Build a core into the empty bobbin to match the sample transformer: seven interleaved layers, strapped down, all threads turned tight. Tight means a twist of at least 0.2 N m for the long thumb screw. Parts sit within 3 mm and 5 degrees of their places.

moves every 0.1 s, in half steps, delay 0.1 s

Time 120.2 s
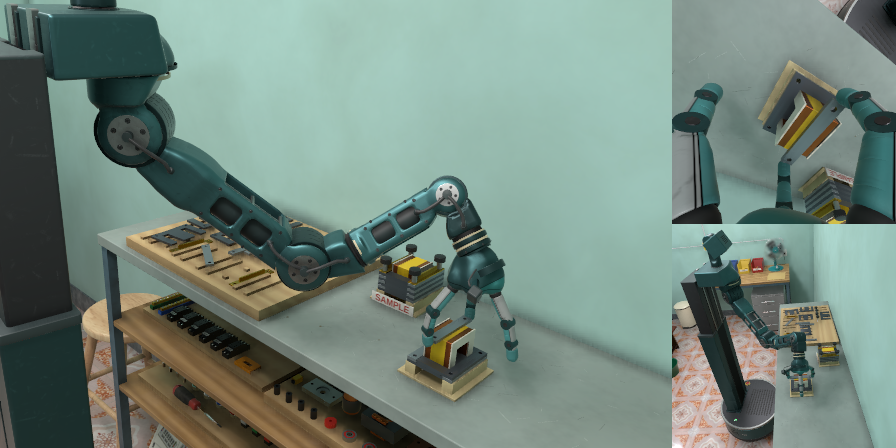C521 R559641493501600499428501569137t500416653i564537652m436537652e487612502

Ri489494501m509495502
Ri489493502m512493502
Ri488493503m514492502
hold
R501496499
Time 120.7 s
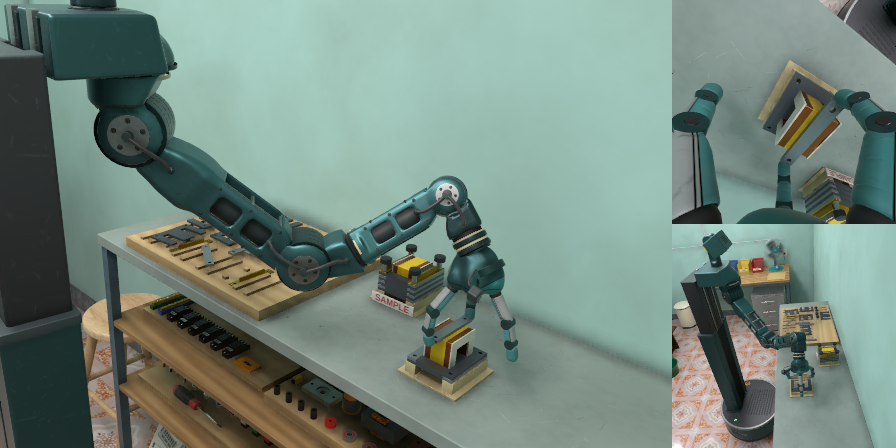C521 R559641493501600499428501569136t500416653i562536652m437537652e487612502

R503492497
R510488490
R518486481
R526486472
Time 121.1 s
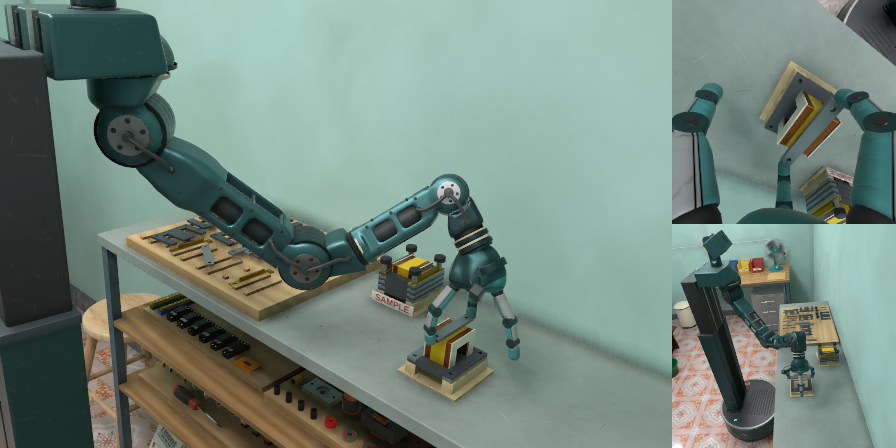C521 R560640492501600499428501569136t500416653i563536653m437536652e488611501

R530490468501502501500
R525494474
R516496482
hold
